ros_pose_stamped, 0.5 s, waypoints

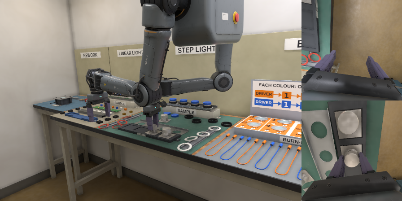R 331 -12 47, -1 0 -100, -10 99 0, 44. L 500 200 132, 0 0 -100, 0 100 0, 94. Base. Camera -465 897 450, 65 -73 -21, -76 -65 -6
right_pose: {position: {x: 0.3308, y: -0.0116, z: 0.0472}, orientation: {x: 0.051, y: -0.999, z: 0.001, w: 0.004}}
right_gripper: {position: 0.0442}
left_pose: {position: {x: 0.4999, y: 0.1999, z: 0.1322}, orientation: {x: 0.000, y: -1.000, z: 0.000, w: 0.000}}
left_gripper: {position: 0.0940}
base: {forward: 0.0000, left: 0.0000, turn_left: 0.000}

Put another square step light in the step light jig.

right_pose: {position: {x: 0.3308, y: -0.0116, z: 0.0452}, orientation: {x: 0.051, y: -0.999, z: 0.000, w: 0.004}}
right_gripper: {position: 0.0612}
left_pose: {position: {x: 0.5001, y: 0.2000, z: 0.1323}, orientation: {x: 0.000, y: -1.000, z: 0.000, w: 0.000}}
